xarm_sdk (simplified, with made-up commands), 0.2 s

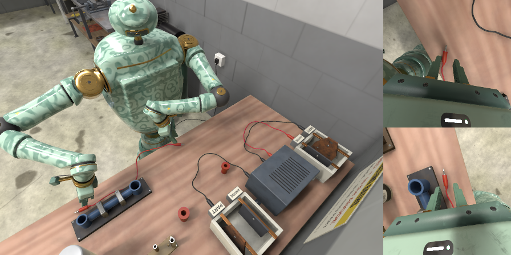R 307 -468 68, -5 -36 -93, -99 12 0, 30. L 278 -10 65, 25 28 -93, 77 -64 1, 30. Base. Camera 801 -320 842, -51 41 -76, 62 79 0
right.set_servo_cartesian([307.0, -467.8, 68.3, 179.9, -21.5, -96.9])
right.set_gripper_position(228)
left.set_servo_cartesian([277.9, -10.2, 64.8, 179.2, -21.8, 50.7])
left.set_gripper_position(232)
base.move(0.0, 0.0, 0.0)

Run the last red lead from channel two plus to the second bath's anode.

right.set_servo_cartesian([305.8, -468.6, 65.7, 179.8, -21.5, -97.7])
left.set_servo_cartesian([276.5, -11.9, 63.9, 179.2, -21.9, 50.9])
base.move(0.1, 0.0, 0.0)
